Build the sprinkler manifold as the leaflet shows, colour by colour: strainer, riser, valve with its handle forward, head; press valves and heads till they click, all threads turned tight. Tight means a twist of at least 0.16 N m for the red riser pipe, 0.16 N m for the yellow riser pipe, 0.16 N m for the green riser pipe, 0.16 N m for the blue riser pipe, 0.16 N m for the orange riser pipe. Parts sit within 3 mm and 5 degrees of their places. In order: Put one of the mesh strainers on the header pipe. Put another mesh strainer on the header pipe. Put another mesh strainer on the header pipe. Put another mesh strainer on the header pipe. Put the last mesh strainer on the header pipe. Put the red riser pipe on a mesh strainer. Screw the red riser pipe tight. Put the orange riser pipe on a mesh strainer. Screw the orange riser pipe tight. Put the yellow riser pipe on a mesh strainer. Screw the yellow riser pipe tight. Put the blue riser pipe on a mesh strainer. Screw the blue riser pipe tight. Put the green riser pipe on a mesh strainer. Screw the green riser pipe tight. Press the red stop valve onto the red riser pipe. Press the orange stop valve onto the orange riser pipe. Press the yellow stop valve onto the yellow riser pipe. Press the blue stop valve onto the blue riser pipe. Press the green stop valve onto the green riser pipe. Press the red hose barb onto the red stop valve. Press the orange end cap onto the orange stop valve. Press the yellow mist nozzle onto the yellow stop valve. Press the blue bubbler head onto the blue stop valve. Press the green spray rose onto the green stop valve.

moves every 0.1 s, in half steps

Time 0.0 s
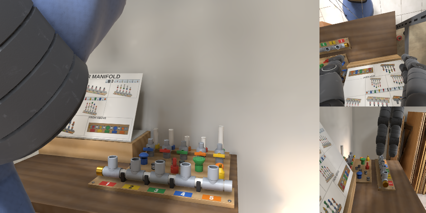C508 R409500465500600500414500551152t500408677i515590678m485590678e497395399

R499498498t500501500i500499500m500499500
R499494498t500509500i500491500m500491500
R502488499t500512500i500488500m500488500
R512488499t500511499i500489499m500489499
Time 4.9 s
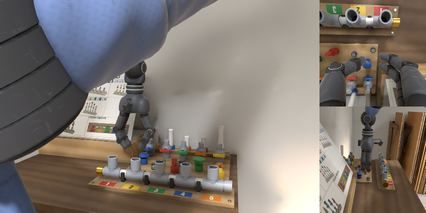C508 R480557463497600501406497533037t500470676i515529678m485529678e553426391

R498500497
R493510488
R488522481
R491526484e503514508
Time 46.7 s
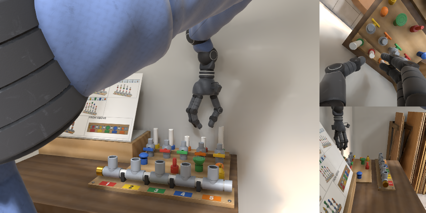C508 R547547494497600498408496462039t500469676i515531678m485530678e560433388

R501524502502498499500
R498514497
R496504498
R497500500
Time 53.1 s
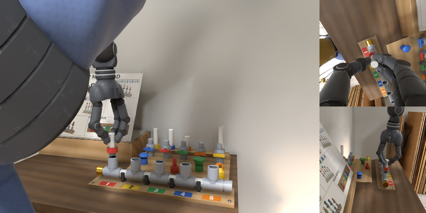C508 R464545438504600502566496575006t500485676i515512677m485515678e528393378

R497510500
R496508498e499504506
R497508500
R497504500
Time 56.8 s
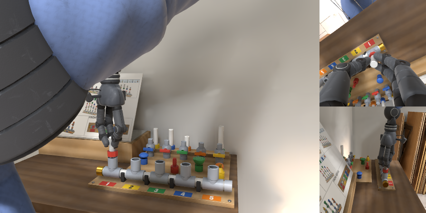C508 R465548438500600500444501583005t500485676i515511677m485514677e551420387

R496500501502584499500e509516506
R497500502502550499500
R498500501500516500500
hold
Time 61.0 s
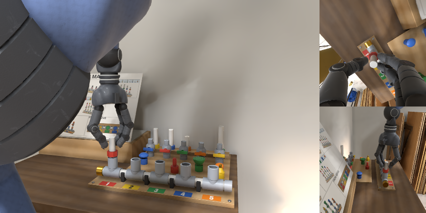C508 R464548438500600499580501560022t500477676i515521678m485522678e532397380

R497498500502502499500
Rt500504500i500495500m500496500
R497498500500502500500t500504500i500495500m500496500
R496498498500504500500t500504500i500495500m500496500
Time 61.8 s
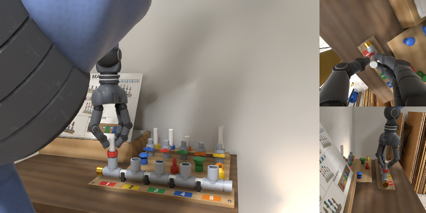C508 R464548438500600500582500557009t500483676i515513678m485516678e533397380

R497498500500558500500t500517493i500488495m500488495e511512504
R497498502500586500500t500512495i500491497m500491497
R497496502500594500500t500513495
R498496501500596500500t500515493i500488495m500489496e519518505
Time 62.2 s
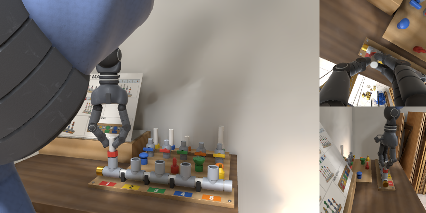C508 R464548439500600500600500504006t500484676i515513678m485515677e536400381

R498498501500596500500t500517492i500487494m500487495
R498498501500596500500e516518505
R498496501500594500500
R498496501500594500500
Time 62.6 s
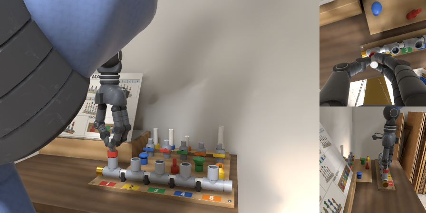C508 R464548439500600500577500436006t500485676i515512677m485514677e539404382

R498496501500596500500e516520505
R500496500500596500500
R499496498500594500500e515518503
R499496498500594500500
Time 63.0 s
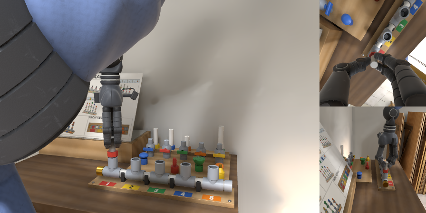C508 R465548440499600500514500401006t500485676i515512677m485514677e543408383

R499496498500596500500e514518505
R499496498500596500500
R499496498500594500500
R499496498500594500500e511516504
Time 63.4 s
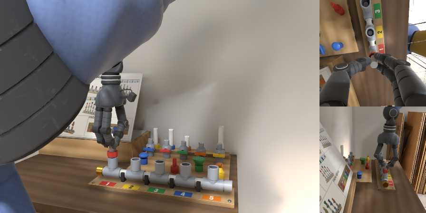C508 R465548439500600500444500417006t500485676i515512677m485514677e546412384

R497496500500596500500
R496496498500596500500
R496496498500596500500e511516504
R496496498500594500500
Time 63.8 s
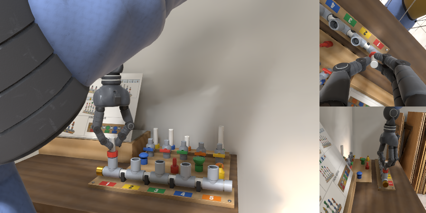C508 R466548439500600500403500476005t500485676i515512677m485514677e548415385

R496496498500594500500e510516503
R496496498500596500500
R494496499500596500500e509516506
R494496499500594500500
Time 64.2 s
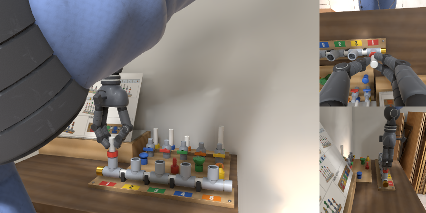C508 R466549438500600500412500547005t500485676i515512677m485514677e550418386

R494496499500594500500e509518506
R496496501500594500500
R496496501500592500500e508516504
R496496501500564500500
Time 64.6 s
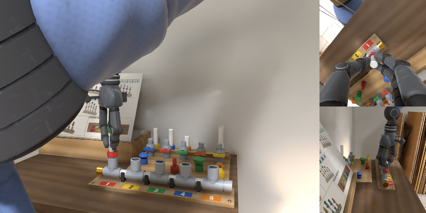C508 R465549438500600500465500594005t500484676i515512677m485513677e552422388

R496496501500526500500
hold
hold
R498496501502498499500t500511495i500492497m500492497
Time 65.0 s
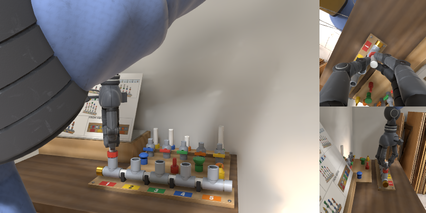C508 R465549438500600499476501597005t500484676i515512677m485513677e552422388

R498496501502496499500t500503499i500498499m500498499
R498496501500492500500t500499500i500501500m500501500
R498496501500484500500t500498500i500503500m500503500
R498496501500454500500t500497500i500504500m500504500
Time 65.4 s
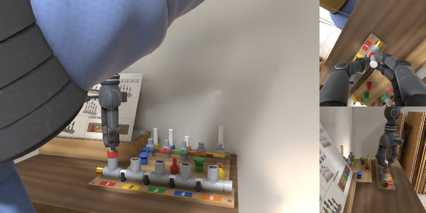C508 R465548438500600500470500595010t500482676i515514677m485515677e552422388

R500498500500424500500t500496500i500506500m500505500e495488494
R500498500500410500500t500496499i500506500m500505500
R498496501500408500500t500497500m500504501
R498498501499410498500e494488495
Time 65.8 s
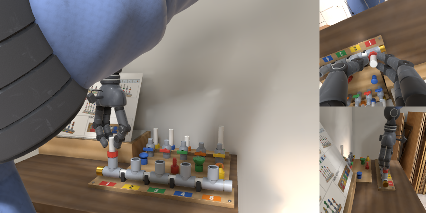C508 R465548438500600500419500558020t500477676i515520677m485520677e551419387

R498500501500410497500
R496498501502408499500e494486495
R496496501500408500500
R498498501500408500500e494488495
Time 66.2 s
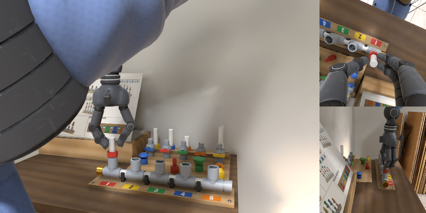C508 R465548439500600500400501492022t500477676i515521678m485521678e549416386

R498500501500408500500
R496498501500406500500e494490495
R496498501500406500500
R496496501500406500500e488484494
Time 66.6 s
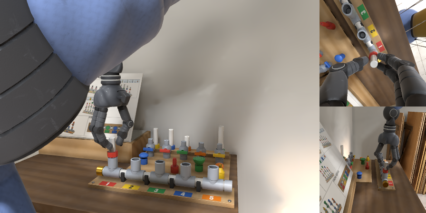C508 R465549439500600500431500428022t500477676i515521678m485521678e547413385

R496496501500406500500
R496498501502404499500
R496498501502404499500e488486497
R494498499500406500500
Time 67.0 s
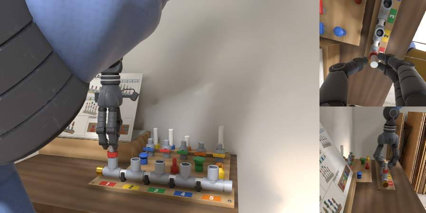C508 R465548440500600500497500400022t500477676i515521678m485521678e543409384

R493498498500406500500e488486497
R496498498500404500500
R496496498500404500500e485484494
R496498498500404500500
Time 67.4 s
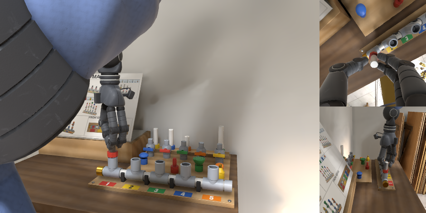C508 R464548439499600500565500424022t500477676i515521678m485521678e540405383

R496498495502406499500
R495498496500406500500e486486495
R496498498500404500500
R498498497500404500500e486484495
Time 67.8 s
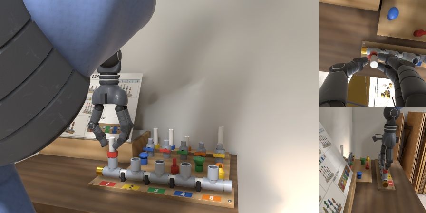C508 R464548439500600500599500488022t500477676i515521678m485521678e536401382

R499498496500406500500
R498496497500406500500
R499498498500412500500e485488494
R499498498500444500500
